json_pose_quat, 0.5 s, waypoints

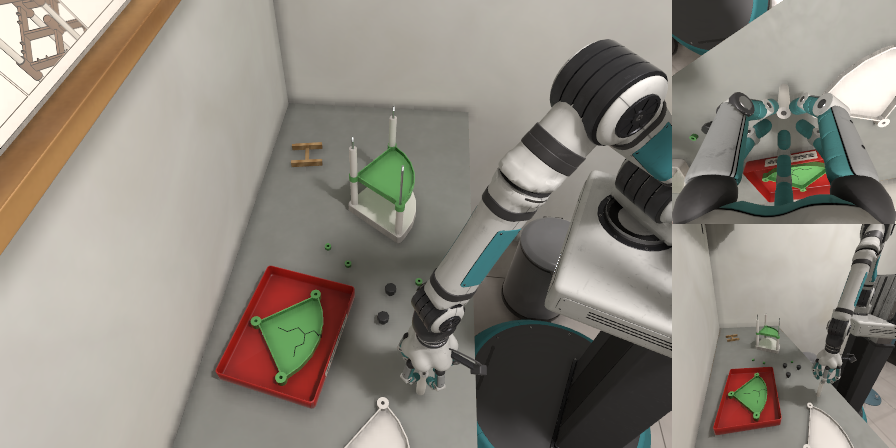R 325 345 121, 0 0 -100, 87 50 0, 33, tips 0 -24 147, 23 -7 146, 14 20 146, -14 20 146, -23 -8 147. Base. Camera 233 787 1110, 34 -54 -77, -88 -48 -5
{"arm": {"position": [0.325, 0.345, 0.121], "rotation": [0.001, 0.500, 0.866, -0.002], "gripper": 0.033, "thumb": [0.000, -0.024, 0.147], "index": [0.023, -0.007, 0.146], "middle": [0.014, 0.020, 0.146], "ring": [-0.014, 0.020, 0.146], "little": [-0.023, -0.008, 0.147]}, "base": [0.000, 0.000, 0.000]}

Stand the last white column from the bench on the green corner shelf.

{"arm": {"position": [0.325, 0.345, 0.074], "rotation": [0.001, 0.500, 0.866, -0.001], "index": [0.024, -0.008, 0.146], "little": [-0.023, -0.007, 0.146]}}
